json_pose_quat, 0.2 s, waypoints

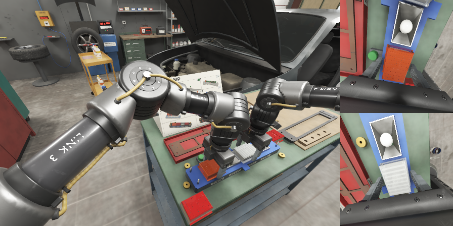R 579 -269 60, 0 0 -100, -86 -51 0, 74. L 485 -116 59, 0 0 -100, -85 -52 0, 74. Base. Camera 138 10 556, 80 10 -59, 12 -99 0
{"right": {"position": [0.579, -0.269, 0.060], "rotation": [0.002, 0.870, -0.493, 0.001], "gripper": 0.074}, "left": {"position": [0.485, -0.116, 0.059], "rotation": [0.001, -0.871, 0.491, 0.001], "gripper": 0.074}, "base": [0.000, 0.000, 0.000]}

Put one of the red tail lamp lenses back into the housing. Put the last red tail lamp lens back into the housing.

{"left": {"position": [0.485, -0.116, 0.060]}}
